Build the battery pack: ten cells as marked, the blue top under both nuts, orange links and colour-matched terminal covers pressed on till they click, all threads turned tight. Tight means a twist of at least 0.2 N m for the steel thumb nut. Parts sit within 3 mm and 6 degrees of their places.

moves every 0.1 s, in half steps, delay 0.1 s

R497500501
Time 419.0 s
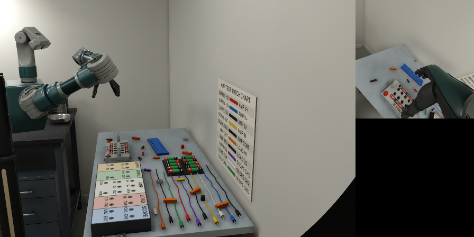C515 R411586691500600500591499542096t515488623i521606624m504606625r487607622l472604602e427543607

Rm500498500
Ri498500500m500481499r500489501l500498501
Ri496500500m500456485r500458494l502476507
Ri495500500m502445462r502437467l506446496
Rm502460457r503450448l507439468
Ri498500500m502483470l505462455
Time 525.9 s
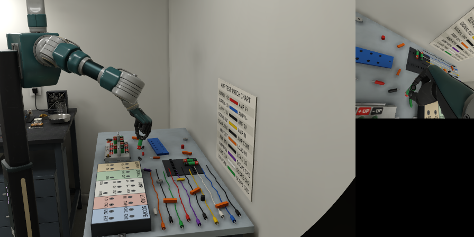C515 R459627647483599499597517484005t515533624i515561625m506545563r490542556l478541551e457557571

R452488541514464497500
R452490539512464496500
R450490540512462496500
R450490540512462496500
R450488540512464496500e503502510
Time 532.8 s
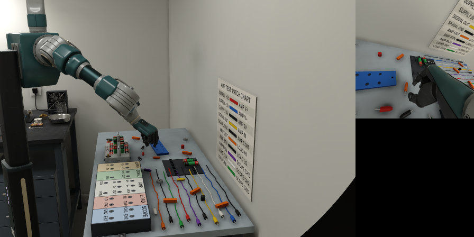C515 R472639652507598521594500467011t515529625i515565626m507543574r490540566l478540559e451568572

R548508472497536501500
R547506473497538501500
R547506473500538500500
R547506473500538500500
R548508472498538499500
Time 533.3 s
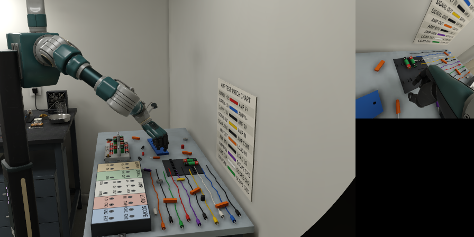C515 R485642644512598517578501437011t515529625i515565626m507543574r490540566l478540559e451569574

R548506472497538501500e507502520
R547506473497536501500e507500520
R550506472498536499500e505502521
R548508472500538500500e504506523
R548508472499538502500
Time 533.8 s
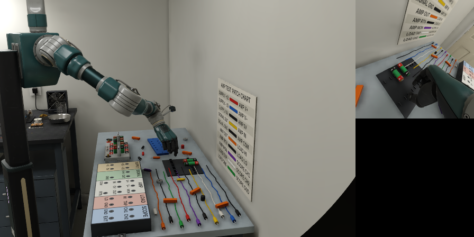C515 R499644636516598511552501415011t515529625i515565626m507543574r490540566l478540559e452570578

R547508473497536501500
R541508478498532499500
R533510481500528500500
R521514485500518500500
R512516492498510499500
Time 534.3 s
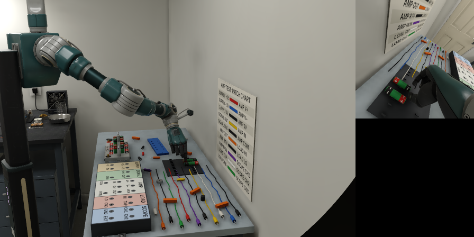C515 R510647629517598505523501403011t515529625i515565626m507543574r490540566l478540559e453572586

R503510497
R498502499500502500500
hold
hold
R497504501501500498500
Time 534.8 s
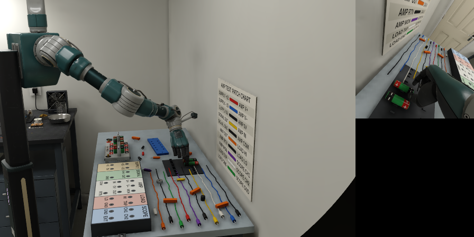C515 R512649628517598504518501402011t515529625i515565626m507543574r490540566l478540559e453573588

R497510501
R497516501499502497500
R497516501
R497514501
R497508501
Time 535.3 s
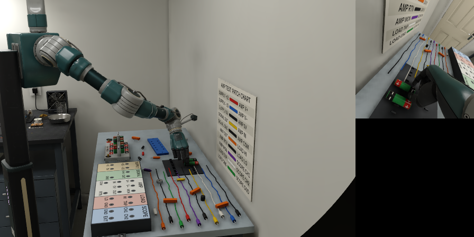C515 R513652628518598504518500402011t515529625i515565626m507543574r490540566l478540559e452575590

R496504500
hold
hold
hold
Rt500505500i500495500
hold
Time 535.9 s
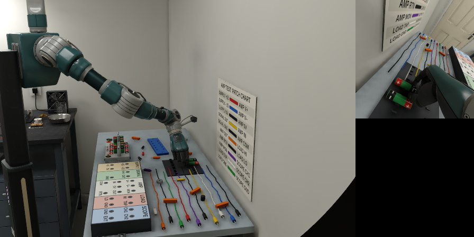C515 R512654628518598504518500402011t515529625i515565626m507543574r490540566l478540559e452575590

Rt500506500i500494500
Rt500502499i500498499
Rt500503499i500497499m500500499r500500499l501500499
hold
R497498501500498500500m500500498r500500498
R497496501500496500500l500500499
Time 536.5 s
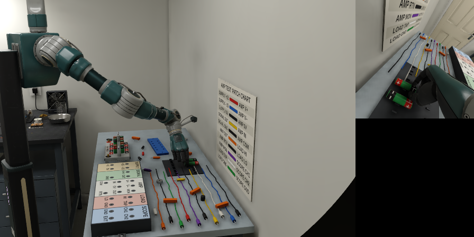C515 R512654628518598504518500402006t515531625i515562626m507544573r490540565l479540559e452575590

R498492499501496498500
R498486499502498494500
R500480500503500493500
R502474501503500488500
R506472502503500486500
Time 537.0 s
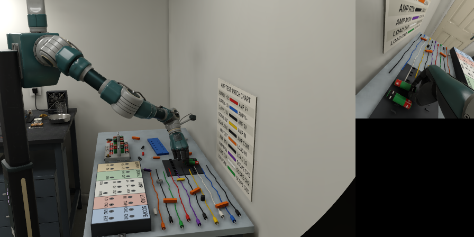C515 R513651628521598505520501402006t515531625i515562626m507544572r490540564l479540558e452575588

R507470503503500486500
R510472502502502484500
R511476504501500486500e507488494
R509482504503500488500
R509486504504500491500
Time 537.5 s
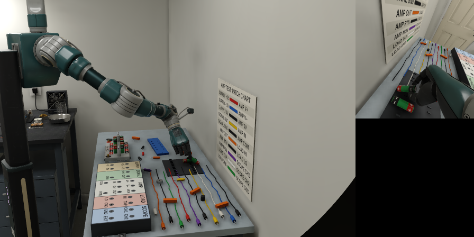C515 R516645629533594507520500402006t515531625i515562626m507544572r490540564l479540558e453573585

hold
R500496500
R498498499499500497500
hold
R496498500500500500500
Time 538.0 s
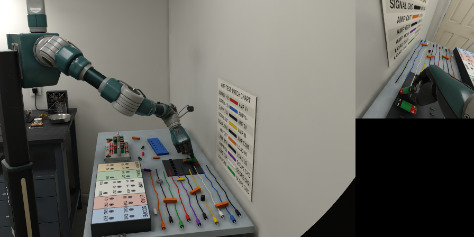C515 R518643629538592508520501402006t515531625i515562626m507544572r490540564l479540558e453572584

Rt501507498i501494498m500500499l500500499
Rt502512497i502489497m500500497r500501498l500500498
R496488500500498500500t502515495i503485495r500500497l500500498
R490468503497494501500i502486495m500500497l501500498
R476456508496484500500t501515495i502485495m500500497r499500497l501501498
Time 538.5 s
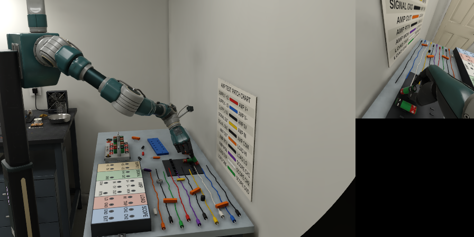C515 R518642629537592508520501402005t515533624i516561626m507544570r491540562l479540556e453572584

R455460515491474501500m500500497l500501498
R441470520488466504500m500500497r500500497l500500498
R437478523488464504500m500500497r500501497l500500498
R437484524488462504500
R437488523488464504500t502515496m500501498l500501498e501488486
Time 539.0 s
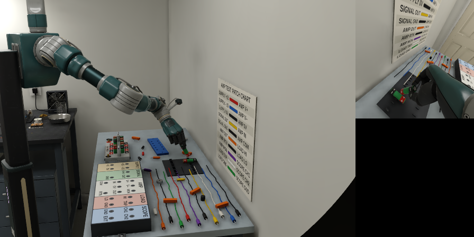C515 R507634633533594509543494410005t515533624i516561625m507544565r490540558l479540553e454568577

R437488524488464504500
R437488524488464504500m500501499r500501499l500501499
R435488522488464504500
R435488522488464504500
R437488524488462504500r500501499
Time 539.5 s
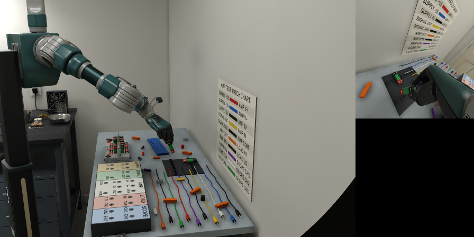C515 R491631640527596508570486430005t515533625i516561625m507545563r490542556l478542551e453566574

R437488524488462502500
R437486524488464502500e504494501
R435488524488464504500e505494504
R437488524488464504500e504496506
R437488524488464504500e503498508
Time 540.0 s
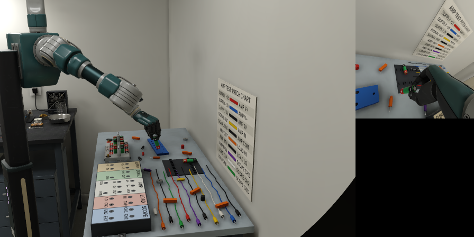C515 R475628646522597505589482459005t515533625i516561626m507545563r490543556l478542551e454566575

R437486524488464504500
R437488524488464504500
R435488524488462504500
R435488524488462504500
R437488523488464504500
